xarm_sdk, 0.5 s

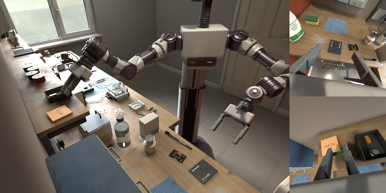R 632 -644 423, 55 -55 -63, -71 -71 0, 29. L 614 35 201, 55 -61 -57, -74 -67 0, 94. Camera 1197 -234 775, -84 -11 -54, -10 99 -5
right.set_servo_cartesian([631.8, -644.4, 422.6, -180.0, -51.0, -45.0])
right.set_gripper_position(239)
left.set_servo_cartesian([614.5, 35.3, 200.7, 179.9, -55.1, -47.8])
left.set_gripper_position(768)

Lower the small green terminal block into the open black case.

right.set_servo_cartesian([567.6, -726.6, 422.6, -180.1, -50.9, -44.9])
right.set_gripper_position(200)
left.set_servo_cartesian([613.7, 34.1, 201.3, 180.0, -55.1, -47.9])
